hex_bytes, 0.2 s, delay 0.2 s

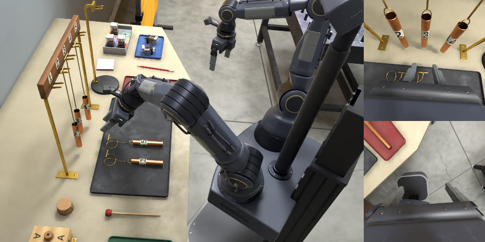R 220 812 1142, 0 100 0, 58 0 81, 110. L -203 885 823, -60 80 0, 1 0 100, 41. Camera 966, 6 72 69, 100 -8 0

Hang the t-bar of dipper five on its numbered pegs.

8008008008008008000007ED805812800800800A07
